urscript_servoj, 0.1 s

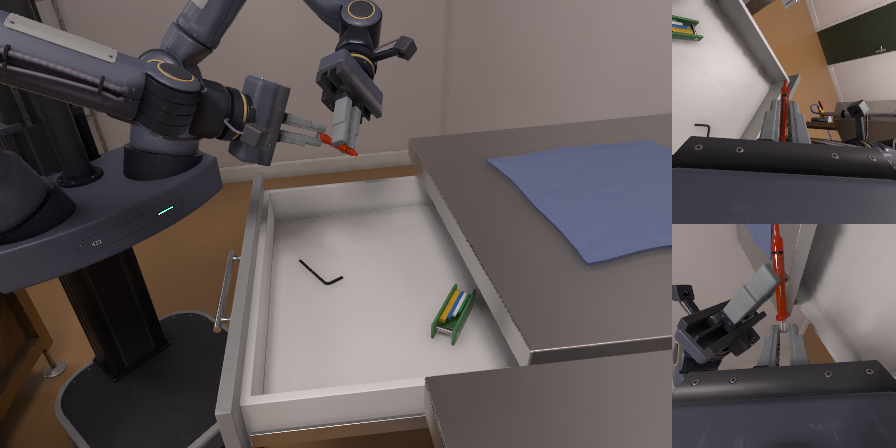R joints -5 47 31 98 53 13 -18, 493 174 262, 23 87 -44, -10 -43 -90, 10. L joints 36 29 31 97 34 42 -36, 554 171 266, 42 -74 -52, -16 -63 76, 9. Torso joints 467. Camera 973 -307 516, -58 62 -52, 76 65 -7
servoj([-0.0906, 0.8253, 0.5428, 1.7117, 0.9330, 0.2268, -0.3055]) # right
rq_move(232) # right
servoj([0.6261, 0.5001, 0.5326, 1.6945, 0.5983, 0.7257, -0.6311]) # left
rq_move(234) # left
set_torso([0.467])

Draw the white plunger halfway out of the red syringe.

servoj([-0.0788, 0.8239, 0.5739, 1.7393, 0.9438, 0.1969, -0.3202]) # right
rq_move(255) # right
servoj([0.6345, 0.5039, 0.5382, 1.6943, 0.6070, 0.7286, -0.6407]) # left
rq_move(254) # left
